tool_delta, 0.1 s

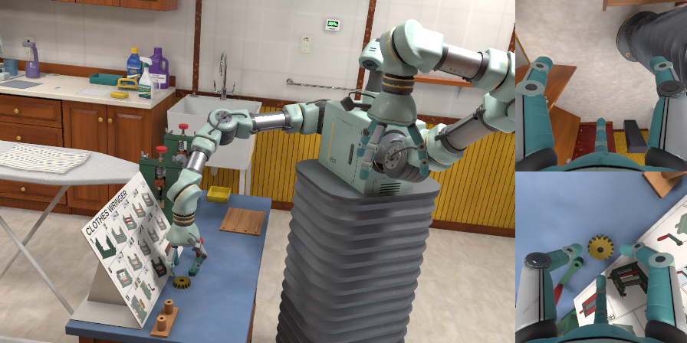R -154 782 1248, 0 100 0, -100 0 -3, 63, tips 0 -39 146, 34 20 146, -34 20 147. L 284 312 945, 0 100 0, -37 0 93, 142, tips 0 82 147, 71 -41 147, -71 -41 147. Base. Camera 840, 3 35 94, 100 -9 0

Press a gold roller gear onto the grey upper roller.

R499499519500500500499t500500500i500501500m500500499 L500500500 B500500500
